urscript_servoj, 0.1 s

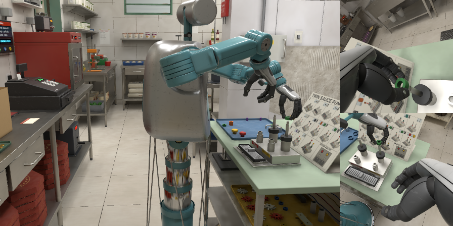R joints 96 107 -73 134 -63 77 -145, 258 -323 334, -35 43 -83, 94 13 -33, 40, tips 15 19 125, 21 74 125, 4 74 125. L joints 74 2 -75 86 47 -73 38, 474 -122 208, 0 0 -100, -74 68 0, 18, tips 16 -29 125, 24 -61 125, 6 -62 125. Torso joints 404. Base. Camera -53 -1414 529, 1 97 -23, 100 -1 0
servoj([1.6782, 1.8713, -1.2784, 2.3405, -1.0970, 1.3446, -2.5376]) # right
rq_move(148) # right
set_thumb([0.015, 0.019, 0.125]) # right
set_index([0.021, 0.074, 0.125]) # right
set_middle([0.004, 0.074, 0.125]) # right
servoj([1.2991, 0.0345, -1.3007, 1.5051, 0.8248, -1.2746, 0.6577]) # left
rq_move(207) # left
set_thumb([0.016, -0.029, 0.125]) # left
set_index([0.024, -0.061, 0.125]) # left
set_middle([0.006, -0.062, 0.125]) # left
set_torso([0.404])
set_base([0.000, 0.000, 0.0000])

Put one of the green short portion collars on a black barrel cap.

set_middle([0.004, 0.074, 0.124]) # right
servoj([1.2904, 0.0353, -1.3057, 1.5024, 0.8174, -1.2666, 0.6573]) # left
rq_move(246) # left
set_thumb([0.017, -0.038, 0.122]) # left
set_index([0.023, -0.057, 0.124]) # left
set_middle([0.006, -0.058, 0.123]) # left
set_base([0.000, 0.000, -0.0001])
